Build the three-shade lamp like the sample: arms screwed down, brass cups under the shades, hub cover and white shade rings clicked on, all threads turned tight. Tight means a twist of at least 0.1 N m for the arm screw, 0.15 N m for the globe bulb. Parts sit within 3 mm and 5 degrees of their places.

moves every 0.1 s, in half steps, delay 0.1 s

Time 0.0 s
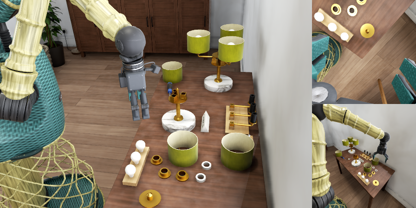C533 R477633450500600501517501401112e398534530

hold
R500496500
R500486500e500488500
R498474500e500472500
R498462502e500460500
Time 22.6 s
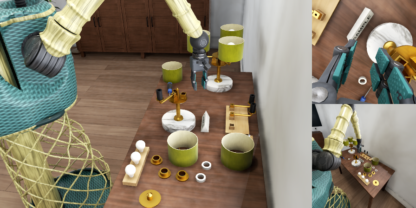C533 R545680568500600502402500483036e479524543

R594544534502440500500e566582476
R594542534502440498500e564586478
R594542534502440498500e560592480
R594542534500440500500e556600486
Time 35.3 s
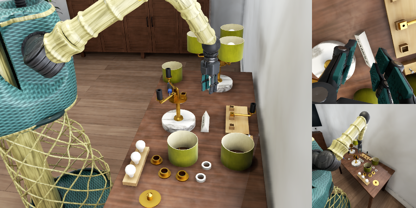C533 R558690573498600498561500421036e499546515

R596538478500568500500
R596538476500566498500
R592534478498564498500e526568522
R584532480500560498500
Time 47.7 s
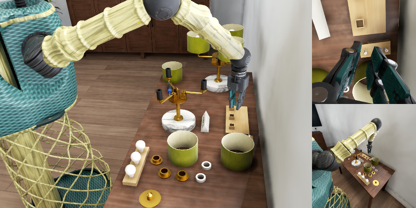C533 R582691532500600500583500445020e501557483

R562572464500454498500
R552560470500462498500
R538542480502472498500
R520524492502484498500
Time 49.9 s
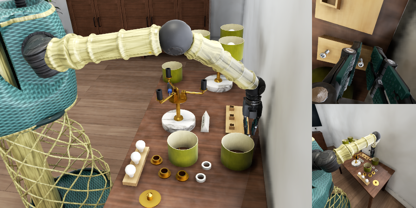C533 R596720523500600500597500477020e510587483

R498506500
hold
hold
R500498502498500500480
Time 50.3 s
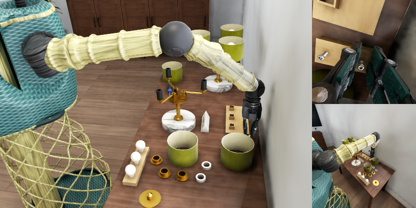C533 R596722523500600500597500477020e510589483

hold
hold
hold
hold
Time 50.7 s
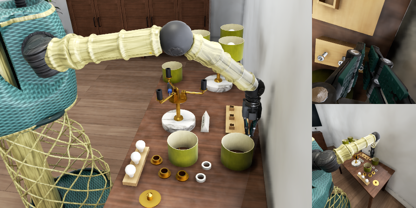C533 R596722523500600499597500477010e510589484

R498494500
R498486500
R500472500
R500458500
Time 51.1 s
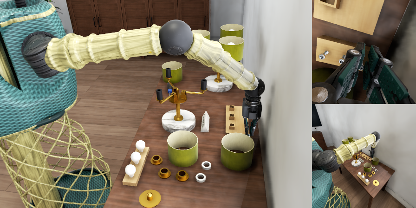C533 R596720523500600499597500477010e510588484

R498448502
R498448502
R500458502
R498472502
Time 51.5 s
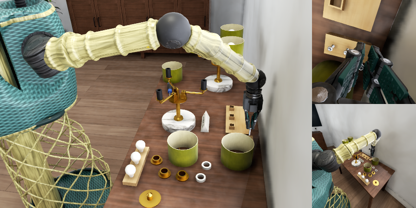C533 R596710523501600500597499477010e508581482

R498486502
hold
R500498500
hold
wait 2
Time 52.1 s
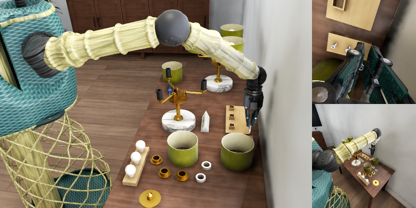C533 R596707523500600499597500477010e508579481

R490488506500492500500e496494490
R476474514500482500500e490482480
R458454524500468500500
R444438532500458500500
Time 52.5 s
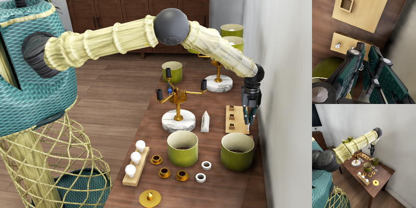C533 R593704524500600499599499486010e507577479

R436428538500452500500
R430426538500448502500
R430426538500446502500
R432426538500446502500e470458464
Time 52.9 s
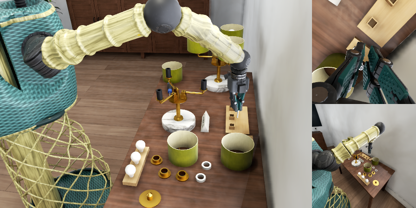C533 R579689532502600500597499523010e501564473

R430426538500446502500
R430428538500446502500
R430426540500446502500
R430426540500448502500
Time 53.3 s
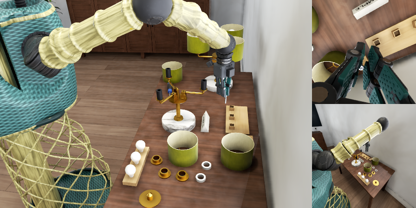C533 R564673540502600500580498559010e494555466

R430428540500446502500e474474476
R428430540498444502500e476478478
R428436542500444502500e480482482
R426448544500442502500e484484486
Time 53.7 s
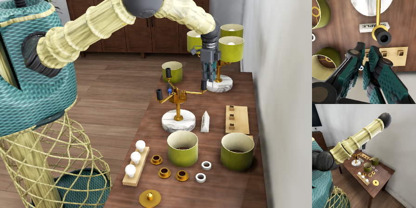C533 R549658549502600500550499586010e487548460

R422472544500438502500e492492494
R418494546500436502500e500500502
R416514546500436502500e508506508
R414526548500434502500e512506514
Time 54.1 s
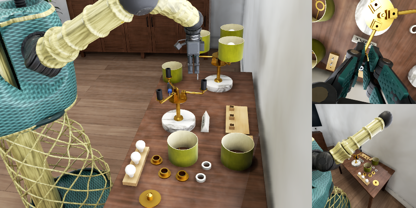C533 R532653558501600500506500600010e485545459

R414532548502434502500e516510522
R418534546502436502500e518510524
R432536538502446502500e520512528
R448538528500460502500e520512526
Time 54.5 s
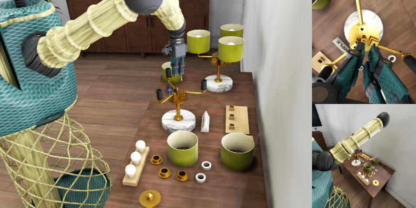C533 R514660568500600501459500591010e488547464

R468532518500476500500e516512520
R484524510502490500500
R494514504
R498504500500500500500
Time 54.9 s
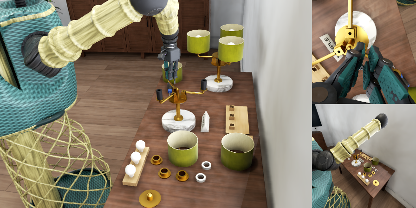C533 R509667572500600501445499584010e492549468

hold
hold
R500510498500500502500
R502518496
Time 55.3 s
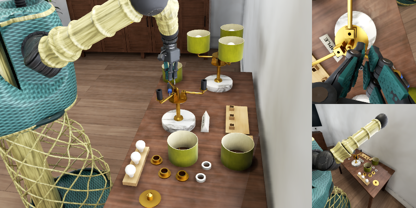C533 R509667571500600501445499584010e492549468

R502520498
R500514500
R498514500
R498514500
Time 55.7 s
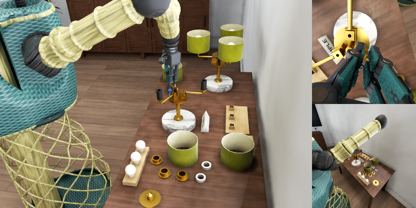C533 R509671571499600501445499584010e493551469

R500510502
hold
hold
R498498500
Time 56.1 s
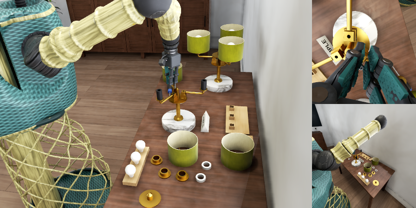C533 R509673571499600501445499584010e494551470

hold
hold
R500500500
hold
R500500500
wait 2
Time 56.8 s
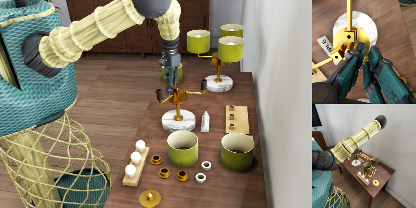C533 R509673571499600501445499584010e494551470

R498504500
R498512500
R500522500
R500528500498500498500
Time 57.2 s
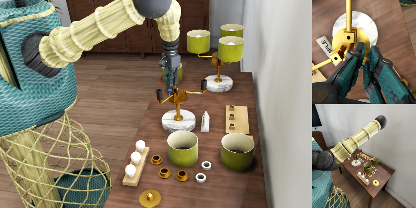C533 R509675571499600501445499584010e494552470

R498528500e510512512
R498526500
R500518498
R500510500
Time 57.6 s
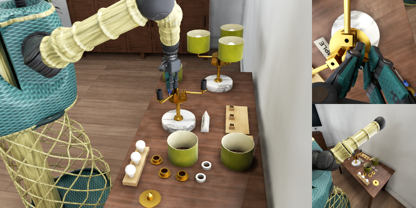C533 R509680571500600500445500584010e496554473

hold
hold
R498508502498520500500
R496508506498544500500
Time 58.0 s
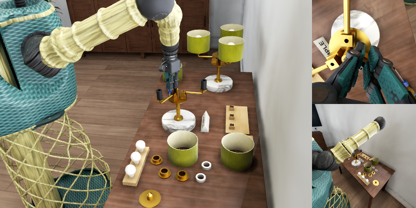C533 R509680571500600501447500585010e496554473

R496508510498570502500e502488524
R496508514500590502500e502486530
R500508516500600502500e502480538
R502508516500602502500e500478540
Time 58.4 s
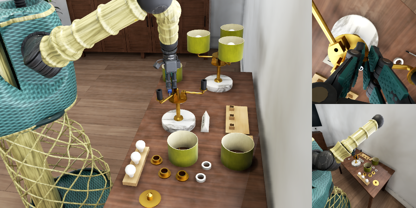C533 R508680573501600500499500600010e496550478

R506506516500604502500e498478540
R510506514500606502500e496476542
R512508512500610500500e496474544
R514508510498612500500e494472546
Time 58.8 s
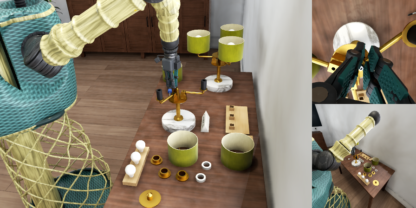C533 R510680577500600500569500572010e495545486

R518508506498614500500e490470548
R518508502500614500500e486468548
R518506498500612498500e484466548
R518506494500614498500
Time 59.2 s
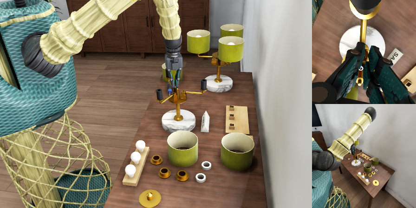C533 R513681579500600500600500497010e493538496

R516508490498614500500
R514506486498614500500e476462560
R512506484498612498500e474462562
R508506480498612498500e470460568
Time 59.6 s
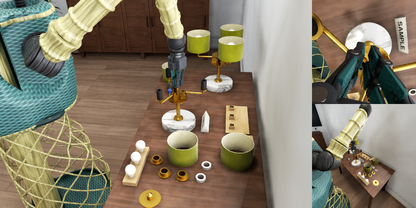C533 R517681577499600501564501423010e489530506

R504506482498598498500e472466564
R502506486498574498500
R500506490498544500500
R498506494498520500500
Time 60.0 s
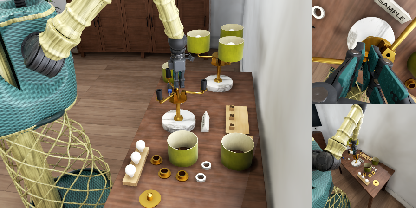C533 R518681574500600501506501400010e483523516

hold
hold
R498506498498498500510
R498506498498498500506
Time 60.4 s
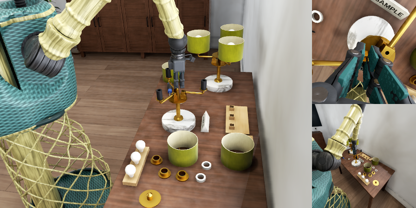C533 R518681574500600501501501400010e482523518

hold
hold
R500500500500498498500
R500500504500482498500
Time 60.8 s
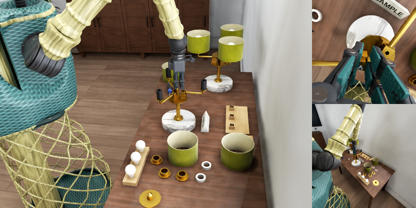C533 R518682574500600500502500400015e483523519

R500500508500458500500
R498500514500428500500e522524460
R494500516500404500500e528534444
R490500514500394500500e530538442
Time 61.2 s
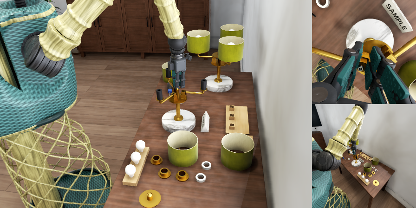C533 R517681576500600500541500409016e485525515

R486502512500392500500e528540444
R484502512500392500500e526540446
R482500508500392502500
R482500504502392502500
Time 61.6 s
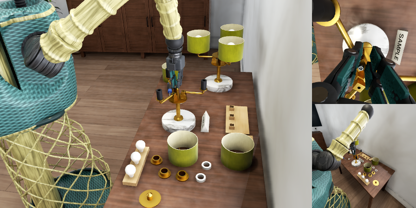C533 R515681578500600499594499467016e491534503

R482502500502392502500e518536450
R482500496502390500500e514536452
R484500494502390500500e512536452
R484502490500392500500e510534454
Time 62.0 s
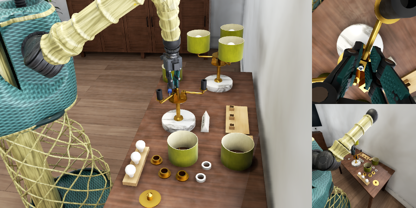C533 R511681578500600500589500546016e494541492

R488500488500392500500e508532456
R490500486500394500500e506530456
R492502484500396502500e506530458
R496502482500396502500e504528460
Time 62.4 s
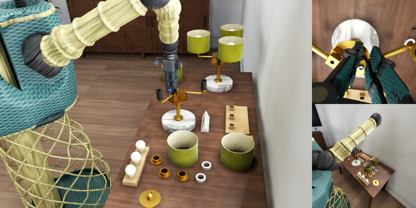C533 R508681575500600500529500596016e496548483

R502500484502398500500e502526462
R504500486502416500500e500520468
R502500492500440500484e502516480
R500500496500466500500
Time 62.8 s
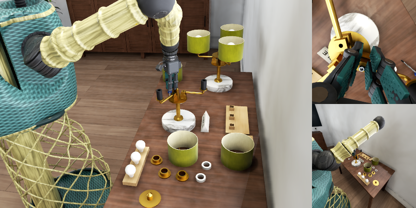C533 R509681571500600500463500593015e497553475

hold
hold
hold
R498500502498516500500
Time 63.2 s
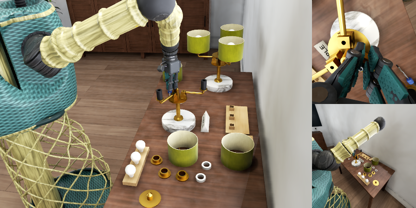C533 R509681571500600500453500588009e497555473

R498500506498536500500
R496502510500564500500e500486522
R498500514500590500500e498482528
R500500516500602500500e498476536
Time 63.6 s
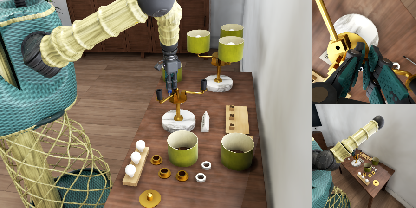C533 R508681573500600500486500599009e497552476

R504502516498604500500e498474540
R506500516500606500500e496472542
R510500514500610500500e494470542
R514500512500610500500e492468546
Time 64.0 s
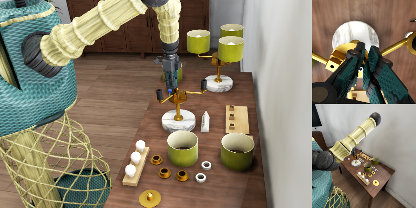C533 R509681576500600500560500580009e496547484

R516500508498610500500e490468546
R518500506498610498500e488466546
R518500502498612498500e486464548
R518500498498610498500e482462550
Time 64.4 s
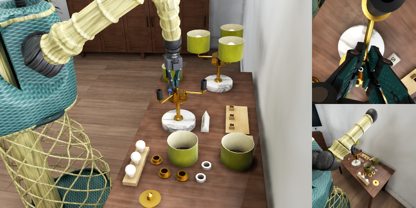C533 R512681579500600500599500511009e494541493

R518500494498610498500e480460552
R516500490498610498500e478460554
R514500488498610500500
R512500484498610500500
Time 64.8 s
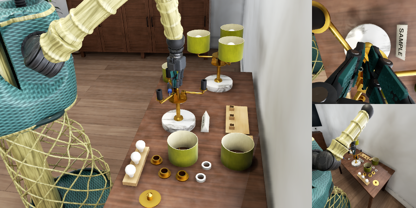C533 R516681578500600501576501435009e491533503

R508500484496608500500e470460564
R504500484496592500500e472468556
R502500488498568498500e478476544
R500500492498540498500e486484530
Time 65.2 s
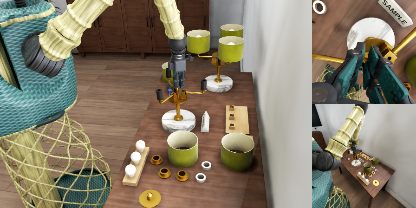C533 R518682575500600501513501401009e485525514

Re494492516
hold
hold
R500500500498500500510
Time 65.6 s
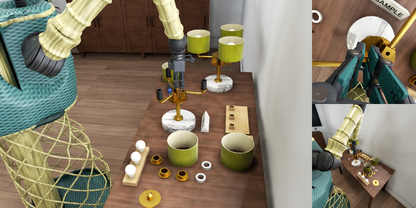C533 R518682574500600500502500400009e483523517

R500500500498500500506
hold
hold
R500500500500494500500
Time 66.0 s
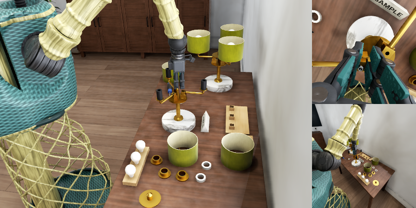C533 R518681574500600500501500400015e483523518

R500500504500478500500
R498500508500456500500
R496500512502426500500
R492500516502404500500e528536442
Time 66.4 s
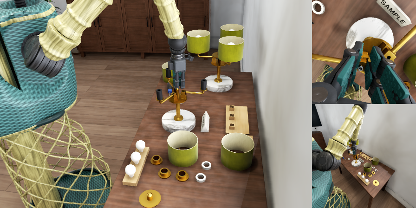C533 R518681575500600500525500403015e484525516

R490500516500394500500e532542438
R488502514500392500500
R484502510500392502500
R482500508500390502500e520540450
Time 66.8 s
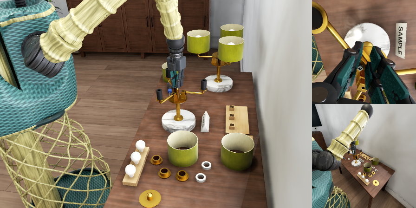C533 R516681578500600500586500450015e490532504

R482500504502390500500e518540448
R482500498502392500500e516536450
R482500496502392500500e514534454
R482500494500392502500e512534456
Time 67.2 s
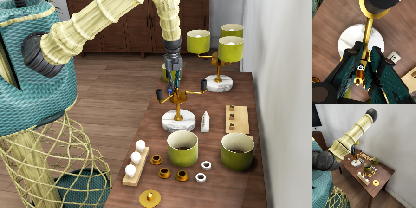C533 R512681578500600500596500529015e494540493

R484500490500392502500e510534456
R488500488502392500500e506530456
R490500486502392500500e504528458
R492502484500394500500e504530460
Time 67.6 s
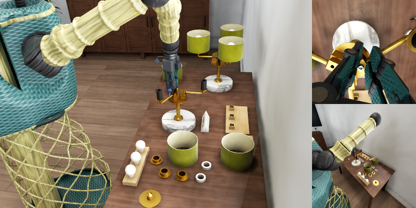C533 R509681576500600500545500589015e496547484

R496500484500398500500e504528462
R502500484500400500500e502526464
R504502486500418500500e502520472
R502502492500442500484e500514480
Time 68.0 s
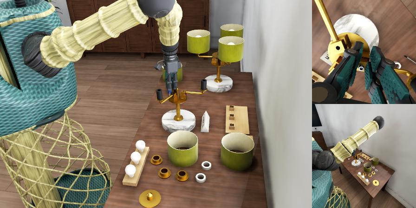C533 R509681572500600500472500596015e497553476

R500500496500468500500
hold
hold
R500500500500504502500
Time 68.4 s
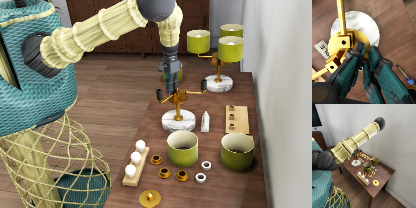C533 R509681571501600500453500588010e497555473

R498500502500518502500
R496500506498538500500
R496500510498568500500e500480526
R498500514498592500500e500480530
